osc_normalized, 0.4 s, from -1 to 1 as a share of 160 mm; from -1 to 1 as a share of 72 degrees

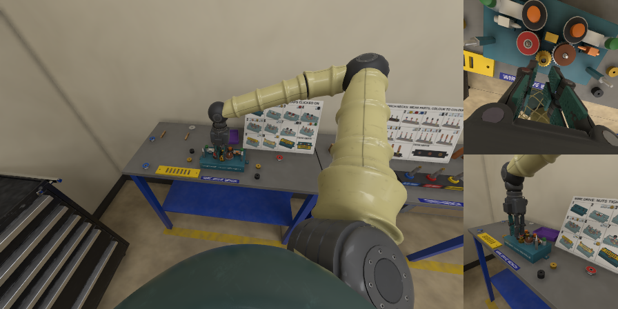R 631 -344 117, -1 0 -100, -67 -74 0, 21. Base. Head -35 45. Camera 117 -48 702, 58 -40 -71, -57 -82 0

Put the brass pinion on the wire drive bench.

[-0.001, 0.012, -0.162, 0.000, 0.000, 0.000, 0.63, 0.000, 0.000, 0.000, 0.000, 0.000]
